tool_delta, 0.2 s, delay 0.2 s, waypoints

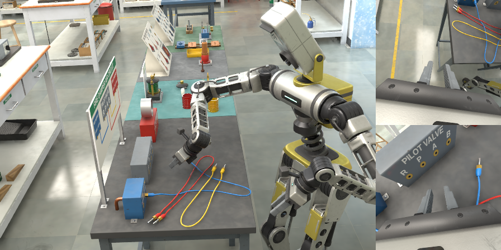R -118 1028 1654, -57 73 37, 56 1 83, 28. L 224 922 1182, -62 77 15, 24 1 97, 28. Base. Camera 1088, -3 46 89, 100 6 0

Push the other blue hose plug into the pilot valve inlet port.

R517587522478500523500 L499500500 B500500500
